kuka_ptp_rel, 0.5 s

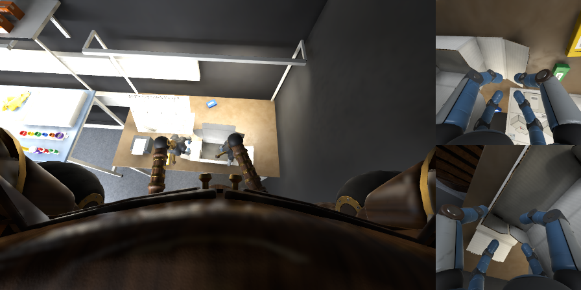R joints -1 -12 -20 98 -7 -82 36, 431 -85 77, 9 -3 -100, 96 -25 9, 112, tips 0 -70 179, 46 0 176, -2 61 177, -46 0 176. L joints -7 -19 12 104 19 -67 -58, 470 236 96, 32 -22 -92, -58 72 -37, 42, tips 0 31 179, 30 0 179, 0 -31 179, -31 0 179. Torso joints 692. Base. Head 2 69. Camera 87 3 1111, 36 1 -93, 3 -100 0

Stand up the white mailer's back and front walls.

R: GRIP(89.4)
R: SET_thumb({thumb_x 0.0, thumb_y -3.6, thumb_z 0.9})
R: SET_index({index_x 5.6, index_y 0.0, index_z 2.4})
R: SET_middle({middle_x -0.7, middle_y 5.9, middle_z 1.7})
R: SET_ring({ring_x -5.1, ring_y 0.0, ring_z 1.9})
L: PTP_REL {A1 2.69, A2 12.45, A3 10.82, A4 -15.81, A5 7.57, A6 -18.36, A7 -12.32}
L: GRIP(59.2)
L: SET_thumb({thumb_x 0.0, thumb_y 3.4, thumb_z -0.3})
L: SET_index({index_x 4.2, index_y 0.0, index_z -0.4})
L: SET_middle({middle_x 0.0, middle_y -4.0, middle_z -0.5})
L: SET_ring({ring_x -4.2, ring_y 0.0, ring_z -0.4})
